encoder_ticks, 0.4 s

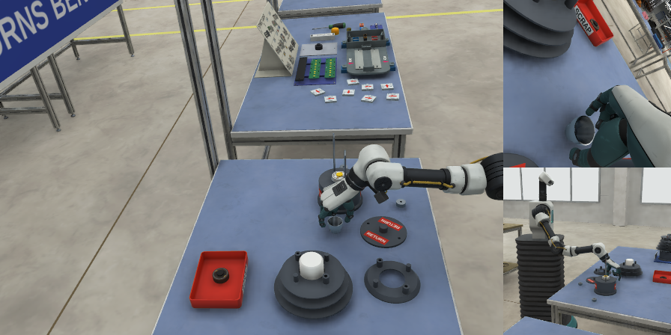R joints 31 29 70 23 -63 -12, 576 -487 35, 0 -17 -99, 100 -1 0, 37, tips 15 11 124, 15 82 125, 6 44 74, -10 40 66, -22 39 60. Torso joints 348. Base. Camera 885 477 923, -8 -83 -56, -98 17 -12
2399,2376,2846,2309,1331,1908,37,15,11,124,15,82,125,6,44,74,-10,40,66,-22,39,60,348,0,0,2048

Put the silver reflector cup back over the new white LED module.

2399,2376,2846,2309,1331,1908,25,15,19,124,15,73,125,6,44,74,-10,41,66,-21,39,60,348,0,0,2048
